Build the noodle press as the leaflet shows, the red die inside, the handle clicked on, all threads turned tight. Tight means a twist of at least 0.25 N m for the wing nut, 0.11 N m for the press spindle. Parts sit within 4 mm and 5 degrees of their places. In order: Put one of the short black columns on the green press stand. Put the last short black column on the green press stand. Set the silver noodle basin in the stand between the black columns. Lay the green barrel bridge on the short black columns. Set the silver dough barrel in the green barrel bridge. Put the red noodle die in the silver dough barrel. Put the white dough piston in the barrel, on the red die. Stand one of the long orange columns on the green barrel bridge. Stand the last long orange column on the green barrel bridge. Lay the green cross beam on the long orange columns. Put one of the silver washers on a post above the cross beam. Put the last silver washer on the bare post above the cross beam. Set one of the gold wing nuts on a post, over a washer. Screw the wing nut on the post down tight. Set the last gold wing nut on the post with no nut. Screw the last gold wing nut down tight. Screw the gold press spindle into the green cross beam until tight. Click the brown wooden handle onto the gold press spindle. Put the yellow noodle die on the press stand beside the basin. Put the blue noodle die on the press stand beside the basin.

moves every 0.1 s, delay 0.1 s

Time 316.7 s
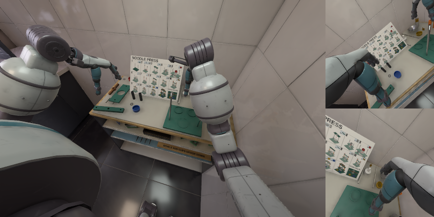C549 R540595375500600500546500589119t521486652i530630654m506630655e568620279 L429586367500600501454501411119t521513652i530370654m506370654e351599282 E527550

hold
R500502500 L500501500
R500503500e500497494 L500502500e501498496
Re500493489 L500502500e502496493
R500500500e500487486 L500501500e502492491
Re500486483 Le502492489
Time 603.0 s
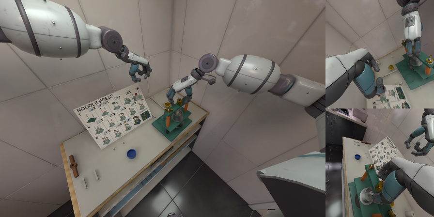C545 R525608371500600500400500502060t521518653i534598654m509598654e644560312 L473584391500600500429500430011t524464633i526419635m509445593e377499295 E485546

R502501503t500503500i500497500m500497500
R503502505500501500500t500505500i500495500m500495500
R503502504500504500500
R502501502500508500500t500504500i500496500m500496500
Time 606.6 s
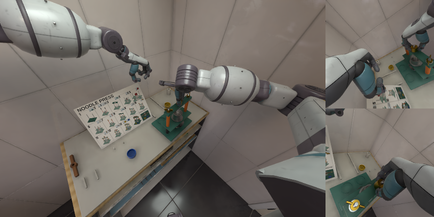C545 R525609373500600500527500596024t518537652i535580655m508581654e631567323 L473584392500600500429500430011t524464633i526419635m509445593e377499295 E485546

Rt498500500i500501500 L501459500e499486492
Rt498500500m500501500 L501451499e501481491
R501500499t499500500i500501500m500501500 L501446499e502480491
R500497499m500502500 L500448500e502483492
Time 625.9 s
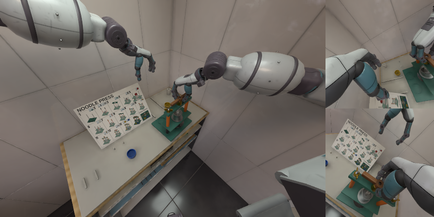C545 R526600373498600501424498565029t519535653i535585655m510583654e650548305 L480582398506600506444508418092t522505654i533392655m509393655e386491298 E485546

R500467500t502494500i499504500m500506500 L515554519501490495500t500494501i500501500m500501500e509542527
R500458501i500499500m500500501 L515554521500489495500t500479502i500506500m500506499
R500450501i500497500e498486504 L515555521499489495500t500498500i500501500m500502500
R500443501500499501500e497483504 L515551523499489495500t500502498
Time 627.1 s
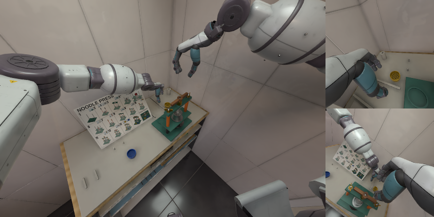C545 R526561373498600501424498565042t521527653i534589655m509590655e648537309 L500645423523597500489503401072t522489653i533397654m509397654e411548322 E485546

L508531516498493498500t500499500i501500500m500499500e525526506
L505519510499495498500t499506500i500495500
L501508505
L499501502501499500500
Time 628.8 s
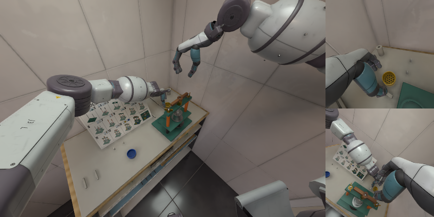C545 R526561373498600501424498565042t521527653i534589655m509590655e648537309 L510660428526596499498500400070t521487653i533397654m509397654e424560325 E485546

L512516499
L506517499
L504513500
L502508500
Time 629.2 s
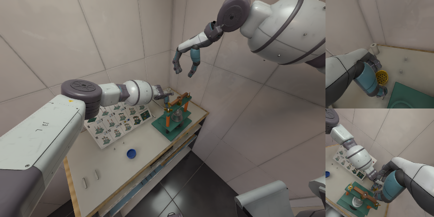C545 R526561373498600501424498565042t521527653i534589655m509590655e648537309 L515667428526597499498500400070t521487653i533397654m509397654e429565325 E485546

hold
hold
hold
hold
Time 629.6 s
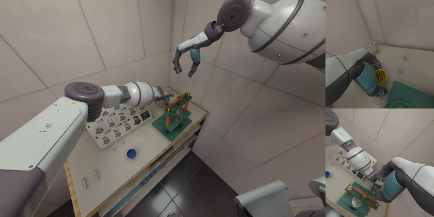C545 R526561373498600501424498565042t521527653i534589655m509590655e648537309 L515668428526597499498500400070t521487653i533397654m509397654e429565325 E485546

hold
hold
L499500500
hold
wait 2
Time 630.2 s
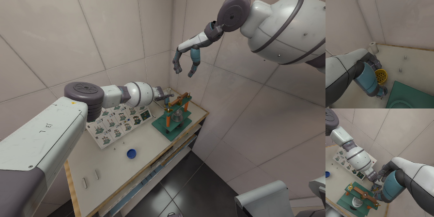C545 R526561373498600501424498565042t521527653i534589655m509590655e648537309 L515668428526597499498500400070t521487653i533397654m509397654e429566325 E485546

Lt500496500i500504500m500503500
Lt500495500i500505500m500505500
Lt500495500i500505500
Lt500496500i500505500m500505500
Lt500496500i500505500m500505500
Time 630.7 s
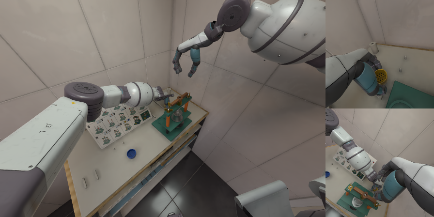C545 R526561373498600501424498565042t521527653i534589655m509590655e648537309 L515668428526597499498500400059t521482653i533403654m509402654e429566325 E485546

Lt500496500i500505500m500505500
Lt500496500i500505500m500505500
Lt500496500i500505500m500505500
Lt500499500i500501500m500501500
Lt500493499i500502499m500502499
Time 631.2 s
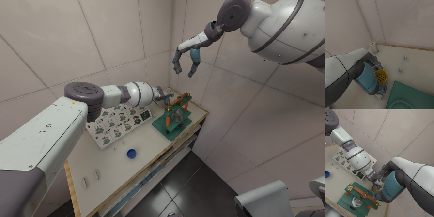C545 R526561373498600501424498565042t521527653i534589655m509590655e648537309 L515668428526597499498500400051t521480653i534408655m509408655e429565325 E485546

Lt501487498i500504499m500504498
Lt501486498i499506499m500506498
L500495500t501486498i499507499m500507499
L500487500t501486498i499508499
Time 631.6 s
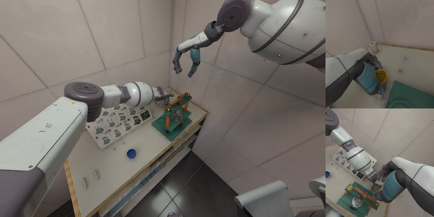C545 R526561373498600501424498565042t521527653i534589655m509590655e648537309 L515668428526597499498500400049t521477653i533408654m509408654e429565325 E485546

L500478500e493483502
L500474498500501500500m500507498e492479502
L500477492500504500500e487480500
L499482485499509500500
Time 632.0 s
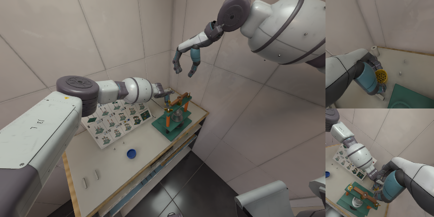C545 R526561373498600501424498565042t521527653i534589655m509590655e648537309 L515659427526597499496501400049t521478653i534409654m509408654e425558325 E485546

L499489477499513499500
L500492473499516499500
L500495470499518499500e478488495
L501497468499519499500e481489495
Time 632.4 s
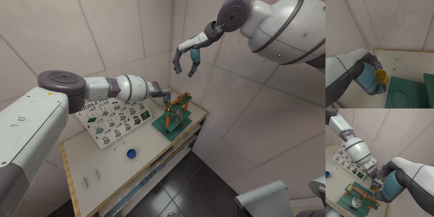C545 R526561373498600501424498565042t521527653i534589655m509590655e648537309 L515655416526596494475500403049t521478653i534409654m509408654e416553324 E485546

L503499468499518500500e483493495
L505502468499516500500e486498495
L506503473499514500500e489501497
L504502480500511500500e492501497
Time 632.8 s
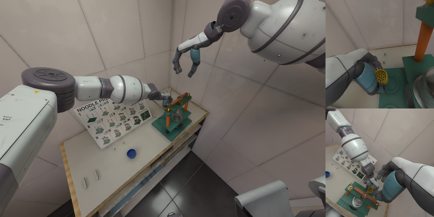C545 R526561374498600501424498565042t521527653i534589655m509590655e648537309 L516655404523597488454500411049t521478653i534409654m509408654e410551322 E485546

L503502487500507500500
hold
hold
hold
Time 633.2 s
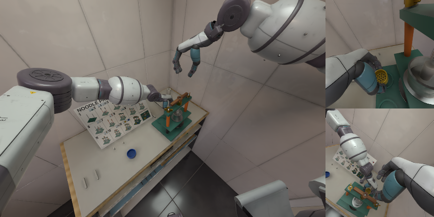C545 R526561374498600501424498565042t521527653i534589655m509590655e648537309 L517655400523597487449501414049t521478653i534409654m509408654e409552322 E485546

hold
hold
hold
L505506499500500501500
L509512499e508513502
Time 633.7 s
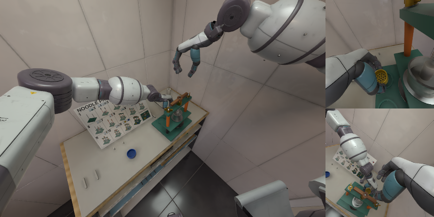C545 R526561374498600501424498565042t521527653i534589655m509590655e648537309 L517656400522597487449500414049t521478653i534409654m509408654e410552322 E485546

L510515498e506520500
L505513500500500501500e503519499
L502509501e502512499
L501508500
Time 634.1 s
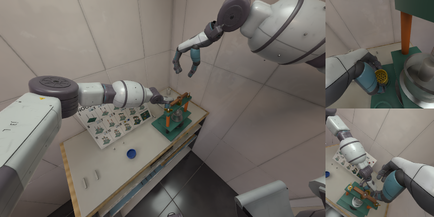C545 R526561373498600501424498565042t521527653i534589655m509590655e648537309 L520661400521597487448500414049t521478653i534409654m509408654e412559321 E485546

L500508499
L500507500
hold
hold
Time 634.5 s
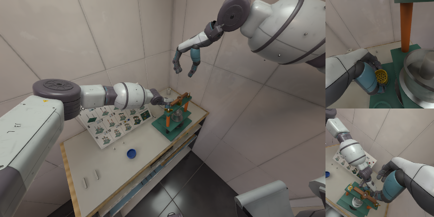C545 R526561374498600501424498565042t521527653i534589655m509590655e648537309 L520663400521597487448500414049t521478653i534409654m509408654e412560322 E485546

L500504499
hold
Lt502489498i499505499m500505499
L499504499t501496500i500502500m500502500
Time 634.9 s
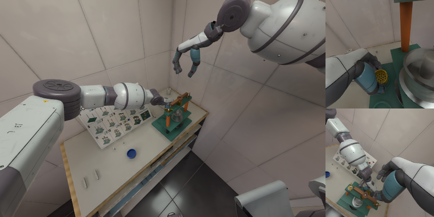C545 R526561374498600501424498565042t521527653i534589655m509590655e648537309 L520663400522597488448501414049t521478653i534409654m509408654e412561322 E485546

L499505499t500501500i500499500m500499500
L500504499
L500503499i500499500m500499500
L500502499t500501500i500499500m500499501
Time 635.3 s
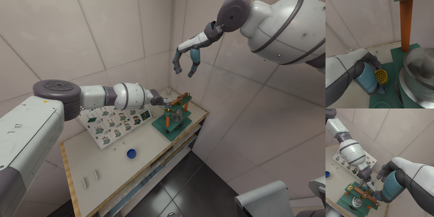C545 R526561373498600501424498565042t521527653i534589655m509590655e648537309 L520664400521597488449500414053t521480653i534407654m509406653e412561321 E485546

L500499499t500503500i500497500m500497500
L500490500t500507500i500492500m500493501
L500481500t500507500i500491500m500489501
L498474500i500493500m500493501e494481500
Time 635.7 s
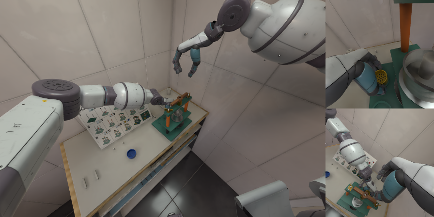C545 R526561373498600501424498565042t521527653i534589655m509590655e648537309 L520660400521597487449500414066t521485653i534400654m509399654e411559321 E485546

L496475497500502500500t500502500m500498500
L485478491500505501500
L473483482499509502500
L461486476499513503500e461491484
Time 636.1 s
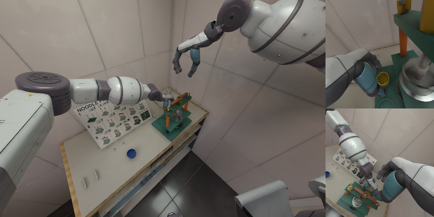C545 R526561374498600501424498565042t521527653i534589655m509590655e647537309 L514651396518597486443499418070t521487653i534397654m509397654e403552319 E485546

L457489471500515503500e457494480
L455494466501516503500e455499476
L457497463501517502500e455502473
L459498461501517502500e457503471
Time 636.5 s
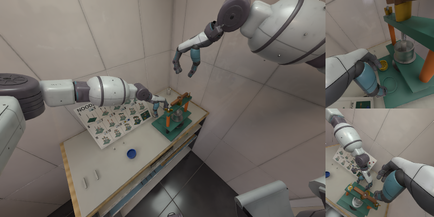C545 R526561373498600501424498565042t521527653i534589655m509590655e648537309 L496648384511598486427499432070t521487653i534397654m509397654e386550310 E485546

L461501458502516502500e459504470
L462503457502516502500e461505468
L463504455502517502500e463506467
R500500500 L464504454502517502500e465506466
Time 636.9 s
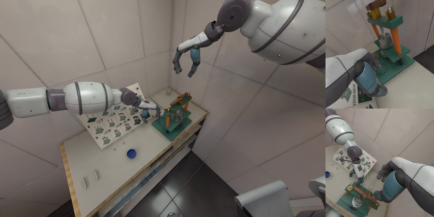C545 R526561374498600501424498565042t521527653i534589655m509590655e648537309 L480648368506599489413499450070t521487653i534397654m509397654e370552298 E485546

L466506453502517501500e466506465
L467506453503517501500
L469507452503517501500
L470508450502517501500
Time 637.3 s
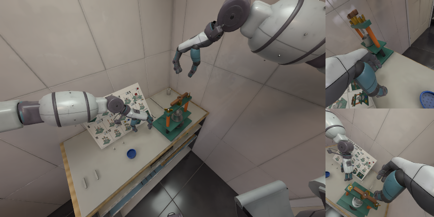C545 R526561373498600501424498565042t521527653i534589655m509590655e648537309 L466650349502600494404500472070t521487653i534397654m509397654e356554283 E485546

L471509450502517501500e475504464
L473509452502517501500e477502465
L475508455502515500500e480503466
L481507464502512500500e485503472
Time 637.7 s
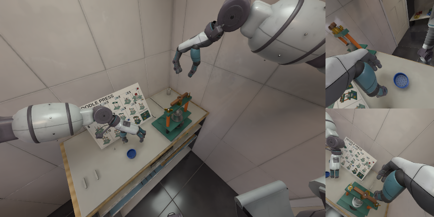C545 R526561373498600501424498565042t521527653i534589655m509590655e648537309 L455653330500600499400500494070t521487653i534397654m509397654e347556268 E485546

L486505475501509500500
L493503488
hold
hold
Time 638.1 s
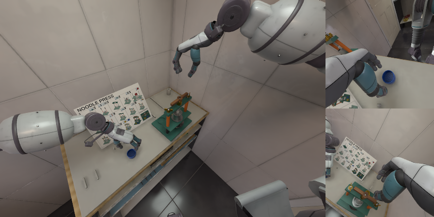C545 R526561374498600501424498565042t521527653i534589655m509590655e648537309 L451655324500600500400500502070t521487653i534397654m509397654e344556263 E485546

L500500500
L500501499
L502506495
L505513492
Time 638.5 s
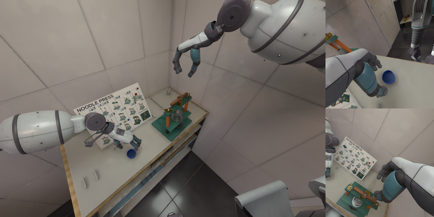C545 R526561374498600501424498565042t521527653i534589655m509590655e648537309 L451656323500600500400500502070t521487653i534397654m509397654e344557263 E485546

L506519491
L505520493
L502518495e503506503
L501516496
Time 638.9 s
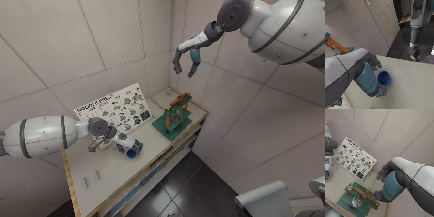C545 R526561373498600501424498565042t521527653i534589655m509590655e648537309 L453663320500600500400500502070t521487653i534397654m509397654e345560264 E485546

L500514498
L500513499
L500508500
hold
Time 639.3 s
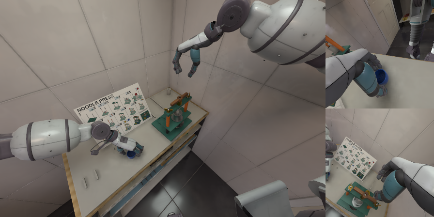C545 R526561374498600501424498565042t521527653i534589655m509590655e648537309 L453668320500600500400500502070t521487653i534397654m509397654e346563264 E485546

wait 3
Lt500497500i500502500m500502500
Lt500494500i500505500m500505500
Li500505500m500505500
Lt500495500i500505500m500505500
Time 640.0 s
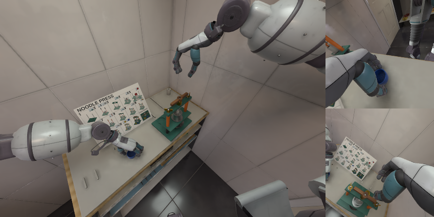C545 R526561374498600501424498565042t521527653i534589655m509590655e648537309 L453668320500600500400500502063t521484653i534400654m509400654e346563264 E485546

Lt500496500i500505500m500505500
Li500505500m500505500
Lt500497500i500505500m500505500
Lt500496500i500505500m500505500
